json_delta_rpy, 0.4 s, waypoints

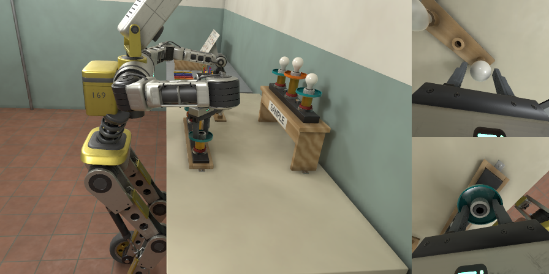R 296 -68 106, 0 0 -100, -68 -73 0, 53. L 446 478 67, 0 0 -100, -50 87 0, 59. Base. Camera 153 -1155 618, 13 89 -43, 99 -12 7

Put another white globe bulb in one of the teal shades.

{"right": {"position": {"x": 0.1, "y": 0.4, "z": 0.4}, "rotation": {"roll": -0.2, "pitch": -0.1, "yaw": 0.5}}, "left": {"position": {"x": 0.2, "y": 0.1, "z": -3.4}, "rotation": {"roll": 0.0, "pitch": -0.1, "yaw": 0.0}}, "base": {"forward": -0.2, "left": 0.0, "turn_left": 0.0}}
